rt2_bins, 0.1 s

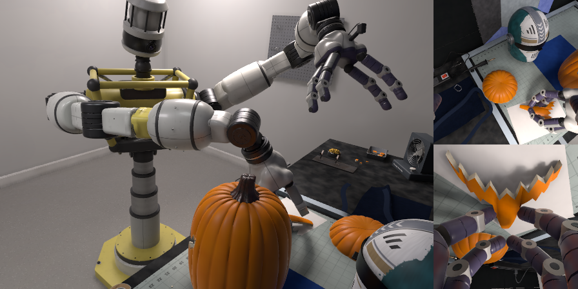R 848 342 57, 11 54 -83, -97 25 4, 35, tips 30 -28 235, 29 33 235, -29 13 235, -29 -13 235. L 865 494 410, 71 -4 -71, -6 -100 0, 202, tips 30 134 223, 29 -133 224, -29 -133 224, -29 133 224. Camera 1496 -208 592, -86 36 -37, 37 93 6

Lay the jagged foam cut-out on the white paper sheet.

0 128 128 128 128 128 128 191 128 130 126 128 126 127 128 128 128 128 128 128 128 128 128 128 128 128 0 128 128 128 128 128 128 128 128 128 128 128 128
